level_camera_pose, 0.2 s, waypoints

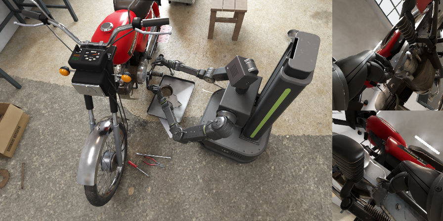R -194 1251 1094, -99 13 -4, -13 -99 -2, 0, tips 13 33 104, 14 44 105, 5 38 53, -8 36 47, -18 36 43. L -213 1266 880, -91 -19 37, -38 75 -55, 0, tips 11 -33 103, 21 -50 106, 4 -40 103, -8 -36 47, -18 -35 42. Base. Camera 1551, -7 88 47, 100 7 0
R451813524401513496487401498000t500500500i500500500m500500500r500500500l500500500 L447816470409481537462575445000t500500500i500500500m500500500r500500500l500500500 B500500500

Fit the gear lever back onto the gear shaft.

R452813524400506496494400498000t504520491i504482491 L447816470411475537457572445000t503484493i497512496m500505497r500501500l500501500
